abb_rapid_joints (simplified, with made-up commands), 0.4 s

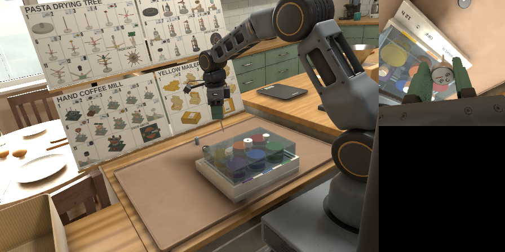R joints -8 26 91 1 64 -48, 541 69 192, 0 1 -100, 82 -57 -1, 33. Torso joints 506. Base. Camera -220 528 552, 83 -38 -41, -46 -88 -13
MoveAbsJ [-7.9,25.6,90.6,0.9,63.6,-47.7], v10, fine, tool0;
g_MoveTo 32.8;
Set_torso [506.3];
Set_base [0.0,0.0,0.0];

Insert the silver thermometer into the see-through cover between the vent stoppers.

MoveAbsJ [-7.3,20.2,97.2,3.0,62.9,-66.4], v80, fine, tool0;
g_MoveTo 27.0;
